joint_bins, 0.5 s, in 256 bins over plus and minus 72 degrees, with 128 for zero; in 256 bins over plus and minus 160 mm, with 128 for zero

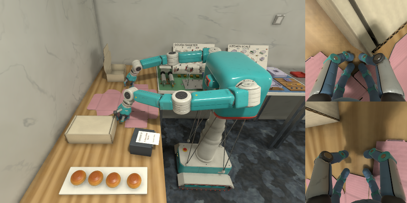R joints 82 25 -70 32 63 -66 -106, 722 -260 24, 40 -19 -90, -61 67 -42, 45, tips 0 -29 123, 29 0 123, 0 29 123, -29 0 123. L joints 81 22 -68 35 70 -65 -136, 706 175 15, 37 1 -93, 91 21 36, 17, tips 0 16 123, 15 0 123, 0 -14 122, -15 0 123. Torso joints 369. Base. Camera 500 903 692, 1 -81 -59, -100 -3 3

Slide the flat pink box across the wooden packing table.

128 126 128 125 128 129 127 91 128 128 128 128 128 128 128 128 128 128 128 128 128 128 128 127 128 128 128 44 128 128 128 128 128 128 128 125 129 128 128 128 128 128 128 128
